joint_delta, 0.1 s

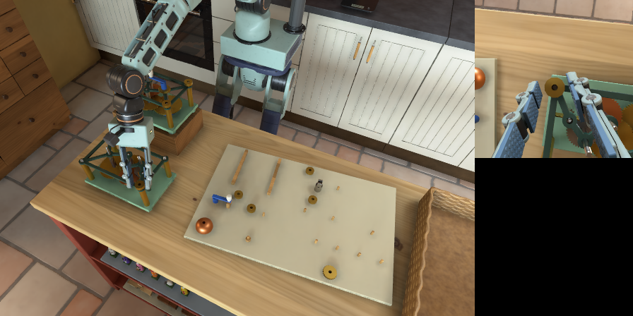R joints 2 55 -5 62 18 46 -36, 761 -16 964, 32 12 -94, 37 -93 1, 38. Torso joints 402. Base. Camera 1120 446 1703, -58 -26 -77, -43 90 1

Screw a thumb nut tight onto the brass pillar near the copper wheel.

R573561591380474617255500 B500500500
